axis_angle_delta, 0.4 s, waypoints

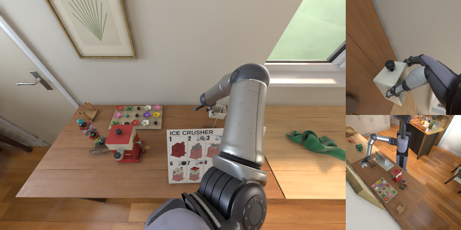R 406 -573 109, -34 -36 -87, 73 -69 0, 75, tips 13 -8 104, 20 80 105, 5 80 105, -9 35 48. Base. Head -35 50. Camera 114 -47 685, 53 -37 -77, -57 -82 0

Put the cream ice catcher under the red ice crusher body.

position: 3.2 5.3 5.0; rotation: 0.02 -0.01 1.00 8.5; gripper: 5.9; thumb: 0.0 2.5 0.3; index: -0.1 -1.6 0.0; middle: 0.0 -1.3 -0.1; ring: 0.0 0.1 -0.1
base: 0.0 0.0 0.0
